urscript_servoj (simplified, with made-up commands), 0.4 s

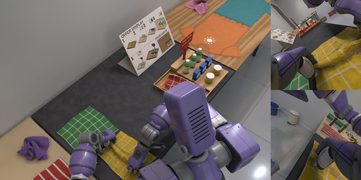R joints 127 4 -94 116 88 -49 2, 274 188 13, 0 1 -100, -35 94 1, 8, tips 16 39 122, 21 59 124, 4 64 124, -13 61 121. L joints 99 77 -62 111 109 -64 -42, 465 249 14, 1 -2 -100, -35 94 -2, 7, tips 16 -37 122, 20 -57 124, 4 -62 124, -13 -59 122. Torso joints 274. Base. Camera -193 411 1256, 57 -28 -77, -47 -88 -3
right: servoj([2.2204, 0.0655, -1.6374, 2.0191, 1.5421, -0.8471, 0.0343])
right: rq_move(234)
right: set_thumb([0.016, 0.039, 0.122])
right: set_index([0.021, 0.059, 0.124])
right: set_middle([0.004, 0.064, 0.124])
right: set_ring([-0.013, 0.061, 0.121])
left: servoj([1.7312, 1.3364, -1.0886, 1.9456, 1.9073, -1.1097, -0.7251])
left: rq_move(235)
left: set_thumb([0.016, -0.037, 0.122])
left: set_index([0.020, -0.057, 0.124])
left: set_middle([0.004, -0.062, 0.124])
left: set_ring([-0.013, -0.059, 0.122])
set_torso([0.274])
set_base([0.000, 0.000, 0.0000])

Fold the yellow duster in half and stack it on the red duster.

right: servoj([2.2187, 0.0654, -1.6414, 2.0170, 1.5425, -0.8497, 0.0311])
right: rq_move(221)
right: set_thumb([0.016, 0.034, 0.123])
right: set_index([0.021, 0.059, 0.125])
right: set_middle([0.004, 0.062, 0.125])
right: set_ring([-0.013, 0.057, 0.121])
left: servoj([1.7297, 1.3344, -1.0904, 1.9409, 1.9058, -1.1112, -0.7270])
left: rq_move(227)
left: set_thumb([0.015, -0.034, 0.123])
left: set_index([0.021, -0.058, 0.125])
left: set_middle([0.004, -0.059, 0.125])
left: set_ring([-0.013, -0.056, 0.122])
set_base([0.000, 0.000, 0.0004])
